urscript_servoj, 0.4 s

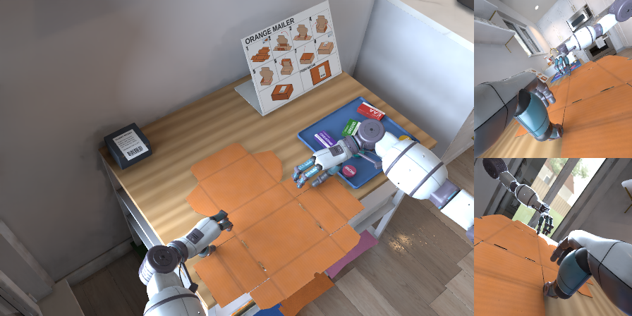R joints 46 26 -15 71 93 -73 -77, 764 -189 839, 15 47 -87, 23 84 50, 55, tips 21 20 153, 30 95 155, 6 95 154. L joints 54 33 -36 69 109 -62 -80, 775 162 839, 13 -47 -87, -22 84 -49, 56, tips 22 -20 153, 30 -96 155, 6 -96 154. Torso joints 518. Base. Camera 275 486 1996, 48 -37 -79, -60 -80 1
servoj([0.8056, 0.4505, -0.2537, 1.2418, 1.6281, -1.2806, -1.3498]) # right
rq_move(137) # right
set_thumb([0.021, 0.020, 0.153]) # right
set_index([0.030, 0.095, 0.155]) # right
set_middle([0.006, 0.095, 0.154]) # right
servoj([0.9391, 0.5831, -0.6203, 1.2019, 1.9067, -1.0850, -1.3925]) # left
rq_move(136) # left
set_thumb([0.022, -0.020, 0.153]) # left
set_index([0.030, -0.096, 0.155]) # left
set_middle([0.006, -0.096, 0.154]) # left
set_torso([0.518])
set_base([0.000, 0.000, 0.0000])

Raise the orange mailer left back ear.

servoj([0.7889, 0.4709, -0.2722, 1.3489, 1.5886, -1.2705, -1.2436]) # right
rq_move(124) # right
set_thumb([0.022, 0.014, 0.154]) # right
set_index([0.030, 0.096, 0.155]) # right
set_middle([0.006, 0.096, 0.155]) # right
servoj([0.9411, 0.5705, -0.5898, 1.1599, 1.9477, -1.1221, -1.4437]) # left
rq_move(122) # left
set_thumb([0.022, -0.014, 0.153]) # left
set_index([0.030, -0.095, 0.155]) # left
